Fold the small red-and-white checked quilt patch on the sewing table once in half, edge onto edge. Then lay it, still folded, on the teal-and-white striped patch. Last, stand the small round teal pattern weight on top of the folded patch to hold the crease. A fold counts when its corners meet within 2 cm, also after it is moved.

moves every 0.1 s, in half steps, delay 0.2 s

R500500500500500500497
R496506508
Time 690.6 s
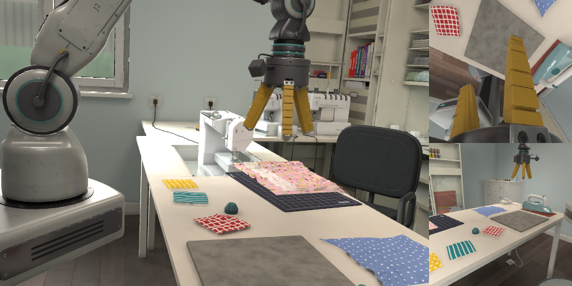C510 R534527440500600500586500448101e475441423

R493518519500504500488
R485534539500506500500
R478550555500508500481
R472562569500512500500
R470568576500512500486
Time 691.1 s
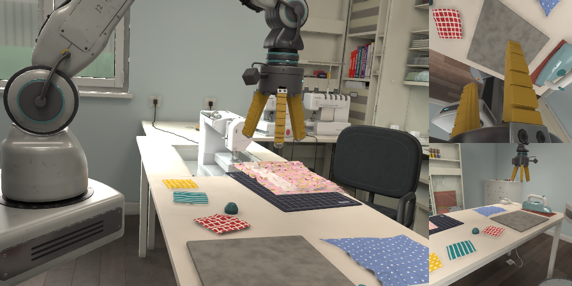C510 R532531444500600500584500446091e475442425

R469572578500512500500
R470570576500512500485
R470570576500512500500
R470570576502514499485
R468570577502514499500
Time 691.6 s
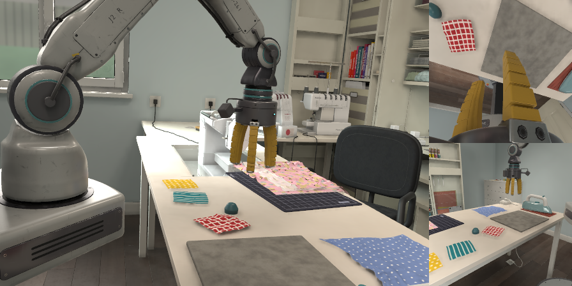C510 R523551465500600500577500436063e479448438

R468570577500512500484
R471570577500512500500
R471570577502512499485
R471568574502512499500
R472564569500512500491
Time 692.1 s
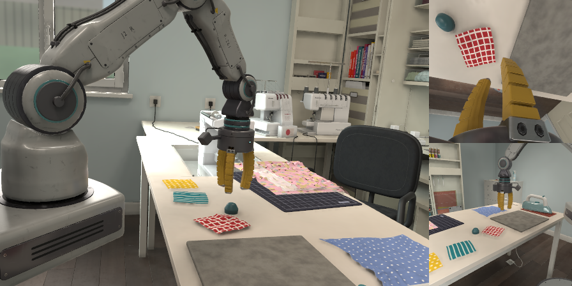C510 R516569484499600499570500428043e481459454

R477552556500510500500
R484536540502506499500
R490520522
hold
R501500502
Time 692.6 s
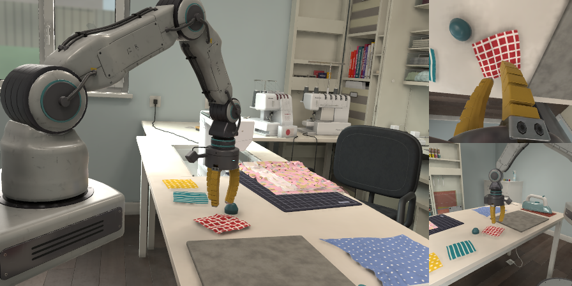C510 R508584501500600500562500422031e481472468

hold
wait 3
R500498497
hold
hold
R502502499500502500497
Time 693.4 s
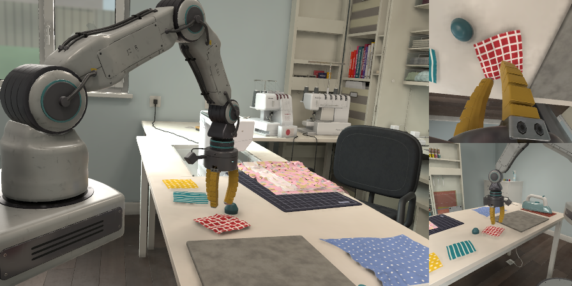C510 R508585502500600500563500422031e480473469

R496508495500512500500
R489516491500522500500
R484522487500530500495
R484524487500534500494
R486524486500534500500
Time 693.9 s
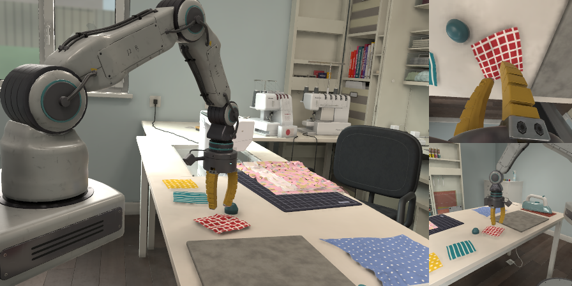C510 R507586501500600500556500417030e480474469

R486524486500534500496
R484524487500534500500
R485524489500532500497
R488526489500524500500
R494526492500516500500
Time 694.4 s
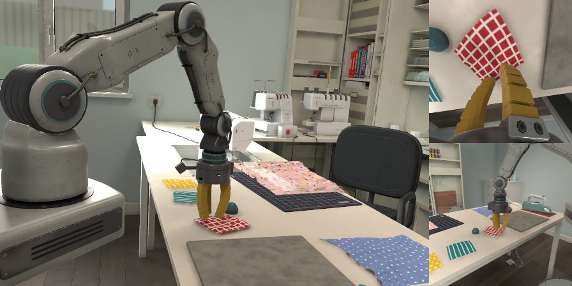C510 R503593497500600500527500404023e481476470

R496524495500508500500
R500520497500500500500
R508512494500490500500
R512504487500482500490
R514504483500476500490
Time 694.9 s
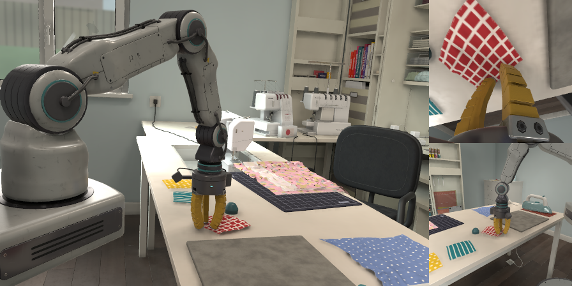C510 R501600496500600500514500401021e482480472

R514504486500476500490
R509506492
R506506498498496501500
R503506500498498501492
R502504499
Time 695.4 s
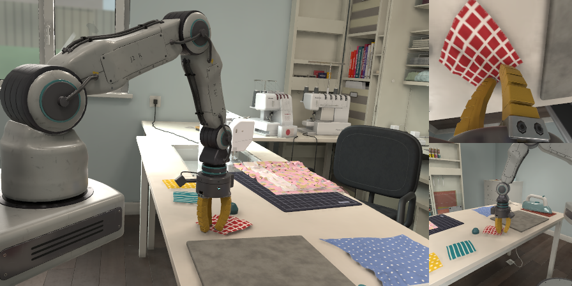C510 R504600493501600501530500405015e484480470

hold
hold
R500504500500500500497
hold
hold
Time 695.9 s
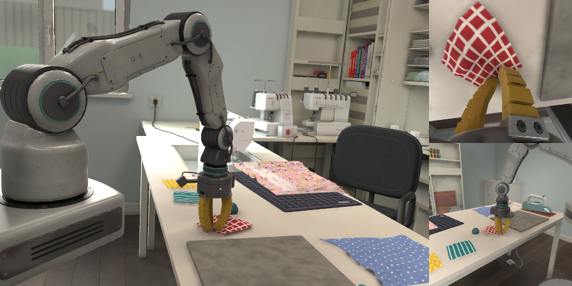C510 R505600493500600500531500405008e484480470

hold
R499486498500498500507
R503474500500494500509
R511474509505484496500
R518482519506472492509
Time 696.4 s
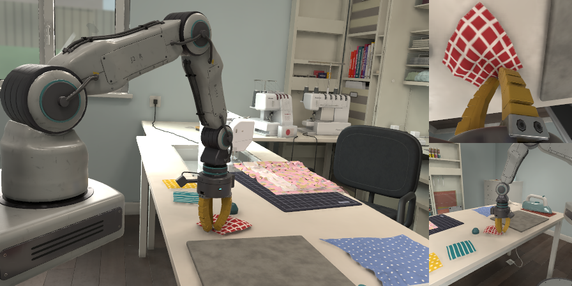C510 R505599493500600500531500405005e484479470

R521490522508466491500
R522494523508464491500
R521496522507464489500
R521494522508464488500
R522494523507466486500
